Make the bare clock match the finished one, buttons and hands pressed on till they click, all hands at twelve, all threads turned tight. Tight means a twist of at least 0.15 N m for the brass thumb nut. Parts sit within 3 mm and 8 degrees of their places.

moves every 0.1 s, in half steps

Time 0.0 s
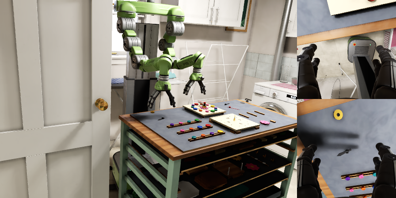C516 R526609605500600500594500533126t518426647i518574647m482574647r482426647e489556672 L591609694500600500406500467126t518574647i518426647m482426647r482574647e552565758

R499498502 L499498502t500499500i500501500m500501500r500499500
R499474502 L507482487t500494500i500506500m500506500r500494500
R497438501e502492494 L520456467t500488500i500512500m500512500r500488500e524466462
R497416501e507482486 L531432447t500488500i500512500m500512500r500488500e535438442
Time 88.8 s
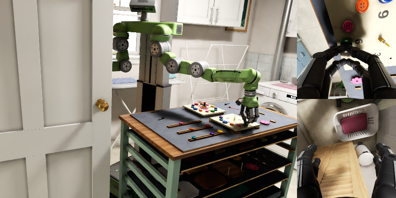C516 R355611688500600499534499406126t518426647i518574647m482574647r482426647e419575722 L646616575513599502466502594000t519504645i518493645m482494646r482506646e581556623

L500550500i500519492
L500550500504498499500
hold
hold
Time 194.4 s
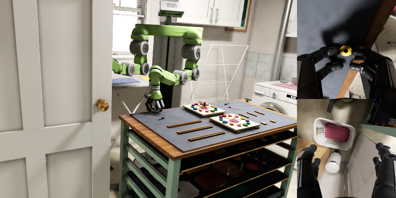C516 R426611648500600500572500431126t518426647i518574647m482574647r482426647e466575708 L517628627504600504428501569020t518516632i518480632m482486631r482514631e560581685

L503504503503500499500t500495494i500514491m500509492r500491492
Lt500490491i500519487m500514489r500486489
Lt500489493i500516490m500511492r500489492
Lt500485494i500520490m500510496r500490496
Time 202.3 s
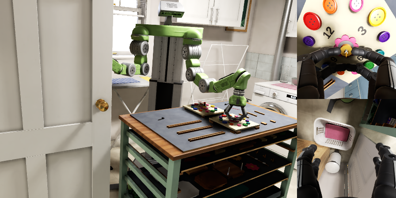C516 R426610647500600500572500431126t518426647i518574647m482574647r482426647e466576708 L630620585497600494590500457018t519516630i518482630m482494626r482506626e604586655

L483498511500620500500
L486498514500618500500i501522487
L490498518500618500500i501522487
L493498519500620500500i501522487
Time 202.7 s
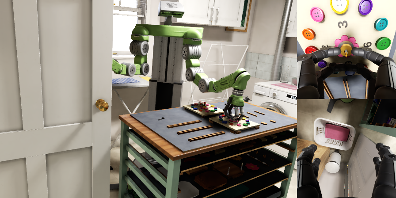C516 R426610647500600500572500431126t518426647i518574647m482574647r482426647e466576708 L627620588494600498527500404018t519516630i518482630m482494626r482506626e604585655

L497498520500620500500i501522487
L500498519500612500500i502522487
L502498513500572500500i502522487
L500498506500530500500i502522487
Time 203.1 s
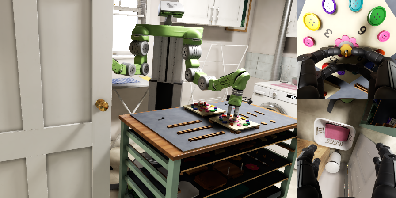C516 R426610648500600500572500431126t518426647i518574647m482574647r482426647e466576708 L627620591493600502464500407018t519516630i518482630m482494626r482506626e603582657

Li502522487
Li502522487
Lt499490495i501517491m500507496r500493496
Lt500497499i501506498m500503499r500497499
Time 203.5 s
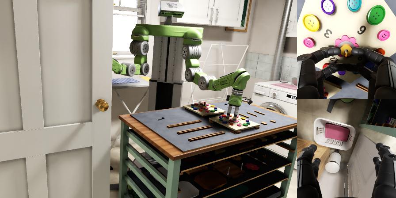C516 R426610647500600500572500431126t518426647i518574647m482574647r482426647e466576708 L627620591494600503464500407019t519516630i518482630m482494626r482506626e603582657

L499496502t500501500i500500501m500499500r500501500
Lt500502500i500499500
Re499502497 L499498502500492500500i500498500m500498500r500502500e500490500
L498498495500450500500t500502499i500498499m500497500r500503500
